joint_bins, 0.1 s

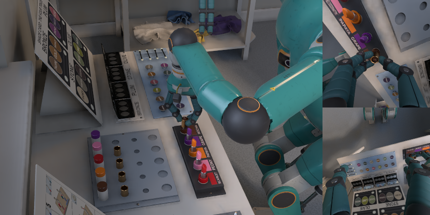R joints 137 55 -65 114 117 -100 4, 385 -49 256, 0 0 -100, 0 100 0, 126, tips 0 -75 146, 12 74 147, -12 74 147. L joints 97 68 -57 120 -90 96 54, 446 174 59, -4 1 -100, 94 -33 -4, 9, tips 0 13 145, 12 -15 146, -12 -11 146. Torso joints 316. Camera 518 1133 816, -1 -80 -60, -100 1 0

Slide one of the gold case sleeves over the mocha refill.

128 128 128 128 128 128 128 255 128 128 128 128 128 128 128 128 128 127 128 128 128 127 127 128 0 128 128 128 128 128 128 128 128 128 128
